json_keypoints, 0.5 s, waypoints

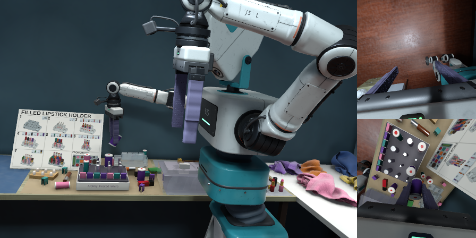R 437 -579 954, -8 -3 -100, 34 -94 0, 35. L 305 398 1242, 0 0 -100, 0 -100 0, 128. Base. Camera 447 1082 1390, -18 -97 -18, -98 17 9
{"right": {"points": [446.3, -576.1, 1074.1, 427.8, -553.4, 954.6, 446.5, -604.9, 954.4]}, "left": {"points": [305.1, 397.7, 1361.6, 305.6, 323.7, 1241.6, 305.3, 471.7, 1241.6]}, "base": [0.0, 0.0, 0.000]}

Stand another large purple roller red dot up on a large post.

{"right": {"points": [531.4, -487.0, 1058.5, 496.4, -517.4, 947.3, 512.5, -529.4, 947.4]}, "left": {"points": [305.2, 398.0, 1361.5, 305.6, 323.9, 1241.5, 305.3, 471.9, 1241.4]}}
